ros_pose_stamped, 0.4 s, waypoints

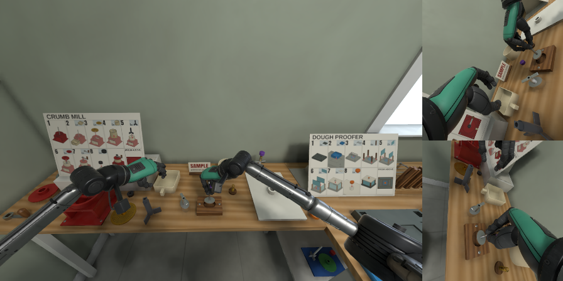R 484 -1 113, 0 -1 -100, 58 82 0, 0, tips 15 39 124, 24 49 125, 6 53 125, -10 41 63, -22 39 58. L 489 203 178, 39 -2 -92, -66 69 -29, 36, tips 15 -21 124, 24 -72 125, 7 -72 125, -10 -40 66, -21 -39 59. Base. Camera 116 -1 595, 84 -1 -54, -1 -100 0
right_pose: {position: {x: 0.4843, y: -0.0009, z: 0.1127}, orientation: {x: 0.302, y: 0.953, z: -0.003, w: 0.000}}
right_gripper: {position: 0.0000}
right_thumb: {thumb_x: 0.0148, thumb_y: 0.0385, thumb_z: 0.1242}
right_index: {index_x: 0.0239, index_y: 0.0494, index_z: 0.1255}
right_middle: {middle_x: 0.0060, middle_y: 0.0530, middle_z: 0.1251}
right_ring: {ring_x: -0.0098, ring_y: 0.0408, ring_z: 0.0632}
right_little: {little_x: -0.0216, little_y: 0.0391, little_z: 0.0577}
left_pose: {position: {x: 0.4886, y: 0.2033, z: 0.1784}, orientation: {x: -0.385, y: 0.901, z: -0.087, w: 0.179}}
left_gripper: {position: 0.0358}
left_thumb: {thumb_x: 0.0150, thumb_y: -0.0214, thumb_z: 0.1242}
left_index: {index_x: 0.0235, index_y: -0.0723, index_z: 0.1251}
left_middle: {middle_x: 0.0067, middle_y: -0.0721, middle_z: 0.1251}
left_ring: {ring_x: -0.0101, ring_y: -0.0401, ring_z: 0.0660}
left_little: {little_x: -0.0211, little_y: -0.0394, little_z: 0.0593}
base: {forward: 0.0000, left: 0.0000, turn_left: 0.000}

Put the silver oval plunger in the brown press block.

right_pose: {position: {x: 0.4828, y: -0.0009, z: 0.0951}, orientation: {x: 0.282, y: 0.959, z: 0.006, w: 0.018}}
right_thumb: {thumb_x: 0.0150, thumb_y: 0.0408, thumb_z: 0.1236}
right_index: {index_x: 0.0231, index_y: 0.0486, index_z: 0.1246}
right_middle: {middle_x: 0.0059, middle_y: 0.0519, middle_z: 0.1243}
right_ring: {ring_x: -0.0099, ring_y: 0.0410, ring_z: 0.0631}
right_little: {little_x: -0.0214, little_y: 0.0391, little_z: 0.0576}
left_pose: {position: {x: 0.4885, y: 0.2031, z: 0.1786}, orientation: {x: -0.385, y: 0.901, z: -0.087, w: 0.179}}
left_gripper: {position: 0.0361}
left_thumb: {thumb_x: 0.0151, thumb_y: -0.0209, thumb_z: 0.1239}
left_index: {index_x: 0.0235, index_y: -0.0725, index_z: 0.1251}
left_middle: {middle_x: 0.0066, middle_y: -0.0729, middle_z: 0.1248}
left_ring: {ring_x: -0.0102, ring_y: -0.0403, ring_z: 0.0663}
left_little: {little_x: -0.0208, little_y: -0.0394, little_z: 0.0593}
